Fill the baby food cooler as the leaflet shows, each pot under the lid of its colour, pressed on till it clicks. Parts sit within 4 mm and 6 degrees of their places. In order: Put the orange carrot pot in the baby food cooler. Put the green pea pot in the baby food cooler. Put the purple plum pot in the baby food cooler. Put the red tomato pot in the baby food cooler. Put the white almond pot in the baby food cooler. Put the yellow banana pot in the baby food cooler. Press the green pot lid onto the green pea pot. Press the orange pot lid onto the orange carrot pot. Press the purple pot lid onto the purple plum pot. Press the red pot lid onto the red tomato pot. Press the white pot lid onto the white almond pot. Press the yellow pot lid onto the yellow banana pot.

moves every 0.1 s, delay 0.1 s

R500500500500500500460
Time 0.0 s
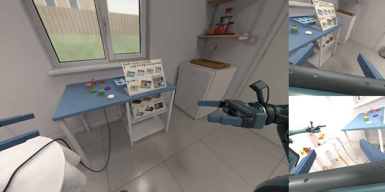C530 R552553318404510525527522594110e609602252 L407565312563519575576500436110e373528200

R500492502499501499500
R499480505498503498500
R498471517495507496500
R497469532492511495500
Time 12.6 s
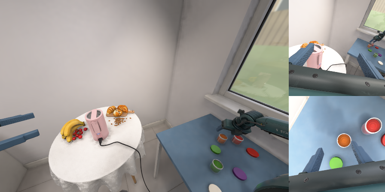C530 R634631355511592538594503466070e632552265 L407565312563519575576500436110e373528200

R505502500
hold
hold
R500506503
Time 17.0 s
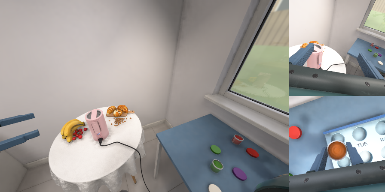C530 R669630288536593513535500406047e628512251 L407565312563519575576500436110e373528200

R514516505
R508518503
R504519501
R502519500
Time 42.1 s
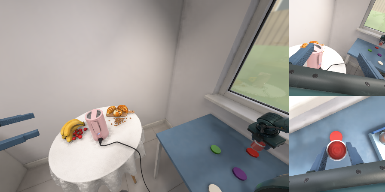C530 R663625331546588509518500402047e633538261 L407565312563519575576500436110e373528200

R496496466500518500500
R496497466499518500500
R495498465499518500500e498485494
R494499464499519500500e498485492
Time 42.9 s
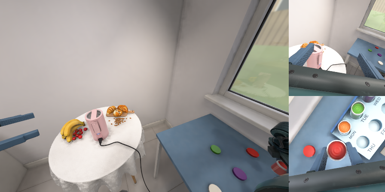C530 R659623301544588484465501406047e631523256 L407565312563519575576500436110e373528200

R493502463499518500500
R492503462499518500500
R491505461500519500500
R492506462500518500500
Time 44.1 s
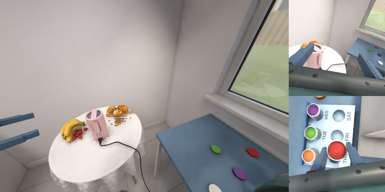C530 R653627270530588464424500435047e629514252 L407565312563519575576500436110e373528200

R512508486
R516511481
R516514480
R512517486
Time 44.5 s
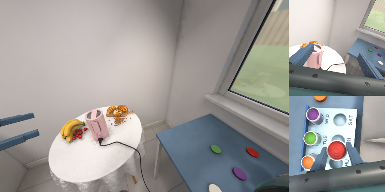C530 R657630265530588464424500435047e629515252 L407565312563519575576500436110e373528200

R507520492
R503521497
R501520499
R500517500
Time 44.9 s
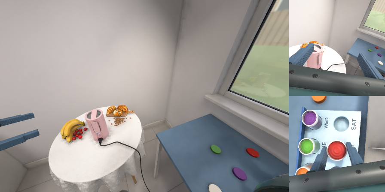C530 R661639260530588464424500435047e631521254 L407565312563519575576500436110e373528200

R499513500
R500507500
hold
hold
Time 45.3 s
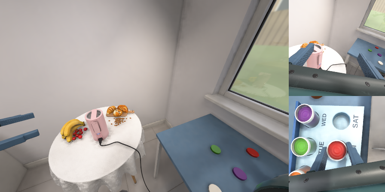C530 R661644260531588464424500435047e632526256 L407565312563519575576500436110e373528200

hold
R500502500500500500514
hold
hold
hold
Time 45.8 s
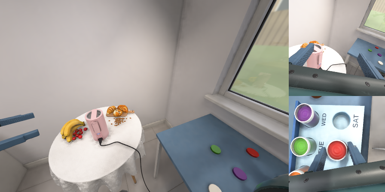C530 R661644260531588464424500435058e632526256 L407565312563519575576500436110e373528200

R499494500
R500485500
R503475498501502500500
R507465495502506501500
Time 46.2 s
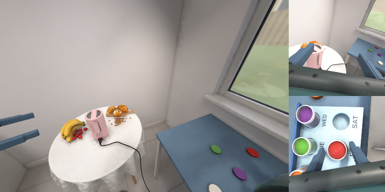C530 R661642260531588464424500435061e631524255 L407565312563519575576500436110e373528200

R512467489503510502509
R520476483504514503500e495484483
R526491477504516503500e501499484
R529504475504516503500e506512488
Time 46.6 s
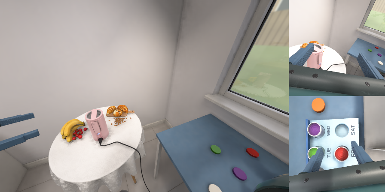C530 R666629256524590464416501446070e629513250 L407565312563519575576500436110e373528200

R526513478504513502500e507518493
R520515484503509501500e506518496
R512511490501506501500
R505505495
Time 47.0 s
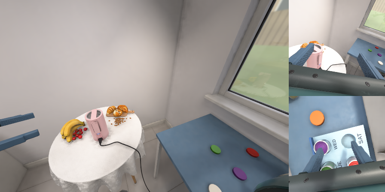C530 R677633247514593466407501463070e631520246 L407565312563519575576500436110e373528200

hold
hold
hold
hold
B499500499
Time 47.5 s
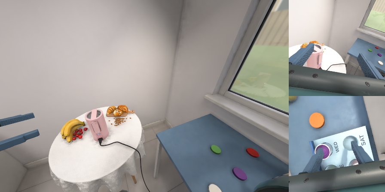C530 R678634245513593465406500466070e632522246 L407565312563519575576500436110e373528200

B492498489
B479494472
B466490455
R501501498501500500500 B458488444
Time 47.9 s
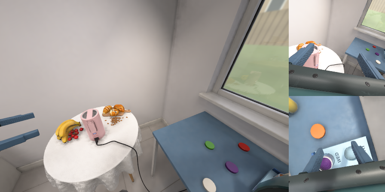C531 R678634245513593465406500465070e631522249 L407565311563519575576500435110e373528198

B456488442
B461490448
B473493463
B487497481
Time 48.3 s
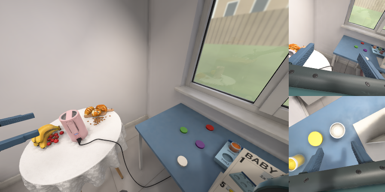C530 R678634246513593466406500465070e630521250 L407565312563519575576501436110e372528200

hold
hold
R500500500
hold
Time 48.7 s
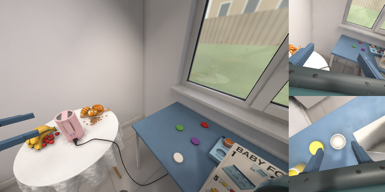C530 R678634245513593466406501465070e632521245 L407565312563519575577500436110e373528199

hold
hold
R501506497
R501514493
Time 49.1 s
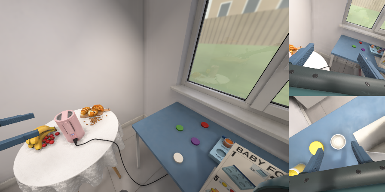C530 R678634245513593466406501465070e632521246 L407565312563519575576500436110e373528200

R502521491
R502523491
R501522493
R500518496500500500460
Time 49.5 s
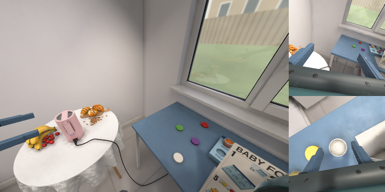C530 R679643242513593466406500465070e633527248 L407565312563519575576500436110e373528200

R501511499500500500460
R500505500500500500460
R500501500500500500460
R500501500500500500460
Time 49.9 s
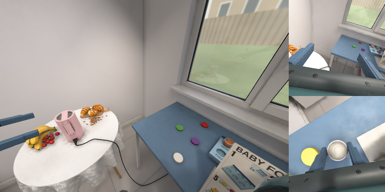C530 R679647241513593466406500465048e634532250 L407565312563519575576500436110e373528200

R500500500500500500490
R500500500500500500490
R500500500500500500490
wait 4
R499500501
hold
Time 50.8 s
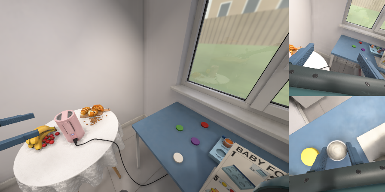C530 R679647241513593466406500465047e634532250 L407565312563519575576500436110e373528200

hold
hold
R500491500
R499481502500499500500
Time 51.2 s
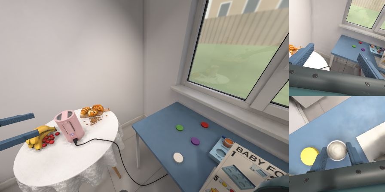C530 R678647241513593466406500465047e634532250 L407565312563519575576500436110e373528200

R495470509500495500500
R488466520500490500500e492468489
R481469529500487500500
R477475536500487500500
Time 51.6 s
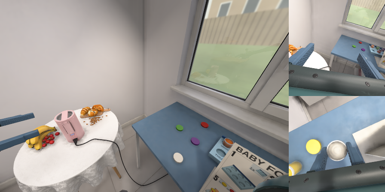C530 R675634247517593467410501456047e632521247 L407565312563519575577500436110e373528200

R475481539499488501500
R474486542500488501500
R473489542500488500500
R472491542500488500500e499498505
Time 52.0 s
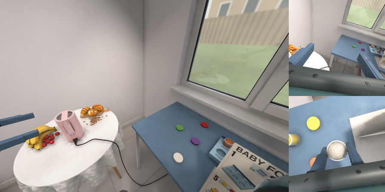C530 R664627264522593471420500440047e628513248 L407565312563519575577500436110e373528200

R472494543500489500500e501503506
R472496544500489501500e503509507
R472498543500489501500
R472500543501489500500
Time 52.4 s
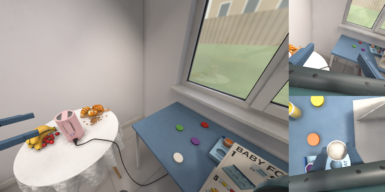C530 R652624283526593474431499428047e628513251 L407565312563519575577500436110e373528200

R472504542500490500500
R473506541500490500500
R479507533500492500500
R484507524501495500500
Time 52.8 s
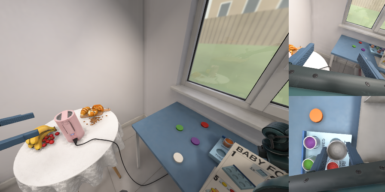C530 R641626300530593478442500418047e631523256 L407565312563519575576500436110e373528200

R492505513
R498502504500499500500
R500500500
hold
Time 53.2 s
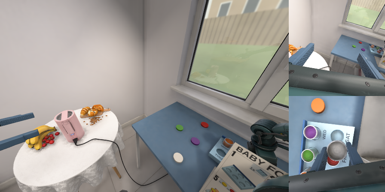C530 R638627305531593480445500417047e632530259 L407565312563519575576500436110e373528200

R501500499
R506504496
R512508491
R515512488
R516514488
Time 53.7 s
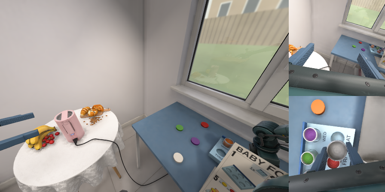C530 R640629303531593479445500417047e632529258 L407565312563519575576500436110e373528200

R512517491
R506520495
R503521498
R501520500
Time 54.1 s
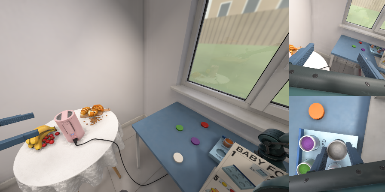C530 R645636299530593479445500417047e633531259 L407565312563519575576500436110e373528200

R500517500
R500514499
R500507500
R500502500
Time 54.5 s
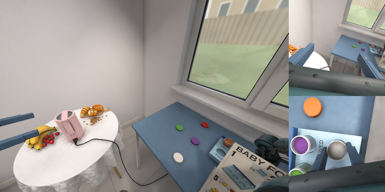C530 R645644299531593479445500417047e633537260 L407565312563519575576500436110e373528200

hold
hold
R500502500500500501514
hold
R500502500500500500500
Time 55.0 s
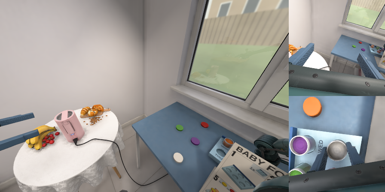C530 R646644299531593480445500417048e633537261 L407565312563519575576500436110e373528200

hold
R500494500
R500484500500499500500
R508474498500496499500
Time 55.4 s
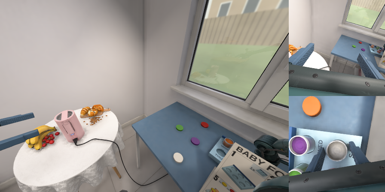C530 R645644299531593480445500417061e633537260 L407565312563519575576500436110e373528200

R523469495499492498500
R537472492499490497509
R546478489499489497500
R550485486499489498500
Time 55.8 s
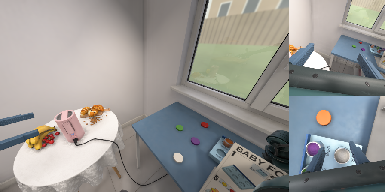C530 R654632297535592482453501411066e632525258 L407565312563519575576500436110e373528200

R551489485499489498500
R551492484500490497500
R551495483500490497500
R551499482499490497500
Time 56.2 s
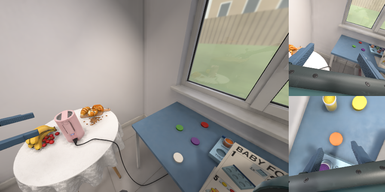C530 R676627291541590487468501405070e630520256 L407565312563519575576500436110e373528200

R550502481499491498500
R550506481499491498500
R549510481500491498500
R541514484500492498500
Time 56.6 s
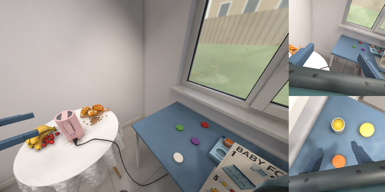C530 R697627283545589492481500402070e632525255 L407565312563519575576500436110e373528200

R531515488500494498500
R519512493499496498500
R508506497
hold
